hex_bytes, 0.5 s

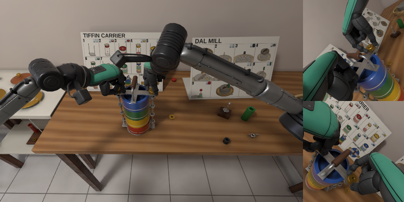R 1 320 367, 0 100 0, -19 0 98, 3, tips 3 33 125, 26 59 125, 7 44 70, -10 41 62, -22 41 56. L -101 330 370, 25 93 25, -66 36 -66, 0, tips 21 -44 80, 17 -51 125, 7 -43 75, -10 -40 66, -22 -39 59. Base. Head 0 42. Camera 543, 0 72 70, 100 0 0

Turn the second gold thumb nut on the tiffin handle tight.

800800800800800800FFB85F7FA7E67A78157FF800800800800800800800800800800800800800800800FFF8008008007FF8157F4800800800800800800800800800800800800800800
